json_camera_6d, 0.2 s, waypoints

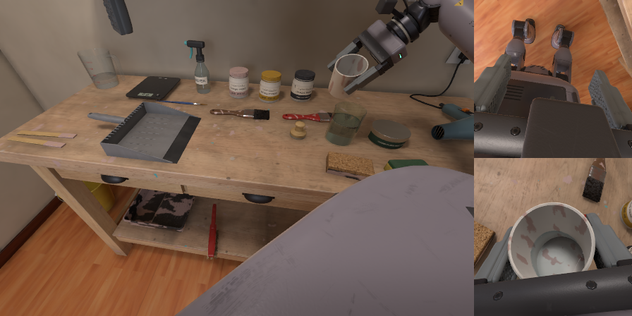R 268 -207 519, -64 50 58, -29 -86 42, 74. L -137 -93 138, 0 73 68, 81 -40 43, 94. Camera 400, 0 -73 -68
{"right": {"position": [0.268, -0.207, 0.519], "rotation": [-0.710, -0.094, -0.698, -0.294, -0.861, 0.415], "gripper": 0.074}, "left": {"position": [-0.137, -0.093, 0.138], "rotation": [-0.585, -0.551, 0.594, 0.811, -0.399, 0.429], "gripper": 0.094}}

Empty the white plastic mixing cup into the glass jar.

{"right": {"position": [0.298, -0.224, 0.548], "rotation": [-0.731, 0.061, -0.680, -0.355, -0.885, 0.302], "gripper": 0.064}, "left": {"position": [-0.137, -0.093, 0.138], "rotation": [-0.586, -0.551, 0.595, 0.811, -0.399, 0.429], "gripper": 0.094}}
